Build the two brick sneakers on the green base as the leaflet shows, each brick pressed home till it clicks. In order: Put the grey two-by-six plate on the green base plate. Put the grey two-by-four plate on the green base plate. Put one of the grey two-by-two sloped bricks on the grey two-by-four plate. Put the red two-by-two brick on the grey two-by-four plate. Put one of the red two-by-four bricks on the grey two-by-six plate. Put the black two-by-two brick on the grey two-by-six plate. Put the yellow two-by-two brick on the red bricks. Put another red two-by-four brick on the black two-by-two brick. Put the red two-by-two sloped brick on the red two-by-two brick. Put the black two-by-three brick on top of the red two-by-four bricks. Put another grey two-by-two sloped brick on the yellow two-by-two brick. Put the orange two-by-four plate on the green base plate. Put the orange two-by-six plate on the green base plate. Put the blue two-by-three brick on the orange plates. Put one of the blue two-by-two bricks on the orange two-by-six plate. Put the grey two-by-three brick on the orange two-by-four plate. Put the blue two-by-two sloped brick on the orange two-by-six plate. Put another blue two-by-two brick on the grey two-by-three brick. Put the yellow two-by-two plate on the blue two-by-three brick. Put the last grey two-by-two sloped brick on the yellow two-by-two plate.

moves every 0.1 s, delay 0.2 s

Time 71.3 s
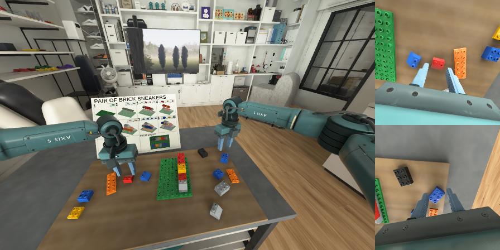C530 R543600367499600501589501546044e593541309 L439604332499600500400499491044e389536278

L500522500
L500521500
L500512501500500501460
L500506500500500501460
L500502500500500500460e501498501
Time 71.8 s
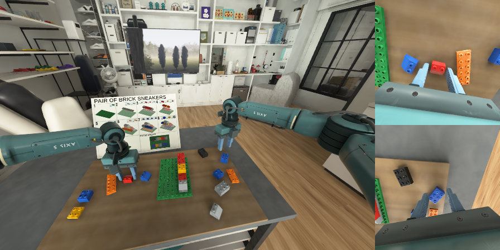C530 R543600367499600501589501546044e593541309 L439611332499600500400499491044e389539279

L500500500500499500465e500497500
Le500499500
L500500500500500500500
hold
hold
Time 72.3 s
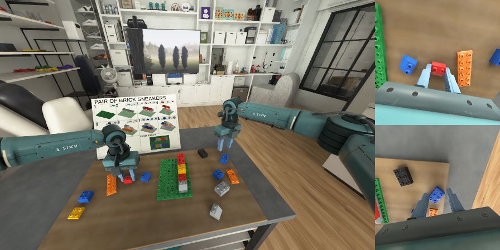C530 R543601367499600501589501546044e593541309 L439613332498600500401498490031e390539279

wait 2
L501499500
L503492500500496500500
L505482500500491500500
L510471499500484500500
L515464498500476500500
L520468498500467500500e510481505
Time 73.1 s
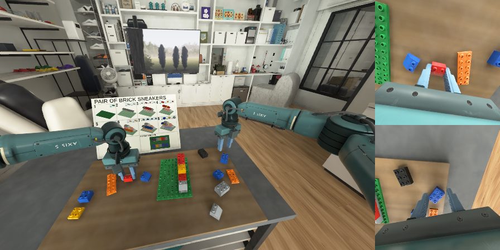C530 R543601367499600501589501546044e593541309 L440609332498600500401498484031e390538279

L524477499500461500500e514483508
L526488499500458500500e515490510
L527495498500456499500e516493511
L527500498500455499500e517494511
L526501499500456499500
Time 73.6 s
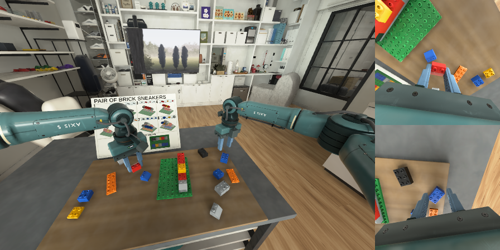C530 R543600367499600501589501546044e593541309 L451594331498600500429499430031e396529283

L526500498500456500500
L527500498500456500500
L527500498500456500500
L526500499500456499500
L526500498500455499500e521492508
